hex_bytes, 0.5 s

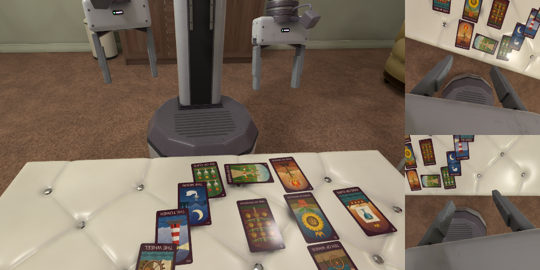R -144 197 450, 11 95 -28, -96 3 -29, 82. L 170 235 492, 4 95 -29, -99 0 -13, 82. Camera 440, 0 61 79, 100 -1 0

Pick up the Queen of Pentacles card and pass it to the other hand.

B9F73896B880ABC6B8363DC46F9A01803AD9802362
